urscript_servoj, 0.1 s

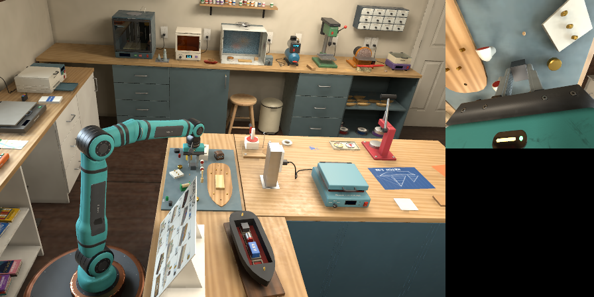R joints -44 3 103 0 74 -51, 503 430 36, 0 0 -100, -100 -10 0, 30. Base. Camera 537 -1240 1127, 6 86 -51, 100 -4 6
servoj([-0.7714, 0.0507, 1.8024, -0.0003, 1.2865, -0.8981])
rq_move(186)
set_base([0.000, 0.000, 0.0000])

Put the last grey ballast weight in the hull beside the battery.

servoj([-0.7681, 0.0426, 1.7708, -0.0001, 1.3273, -0.9012])
rq_move(205)
set_base([0.000, 0.000, 0.0001])
